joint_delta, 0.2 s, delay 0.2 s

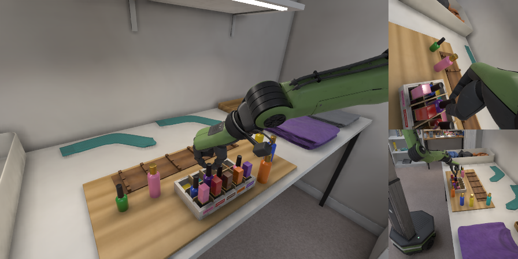R joints -26 34 102 -45 26, 339 -398 122, -4 -27 -96, 99 -14 0, 2, tips 15 34 124, 16 58 125, 7 44 63, -10 43 56. Torso joints 920. Base. Camera 343 -13 418, 9 -89 -45, -99 -11 3

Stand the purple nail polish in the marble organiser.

R513478450547467498t501513496i502487495m500500500r500500500 B500500500
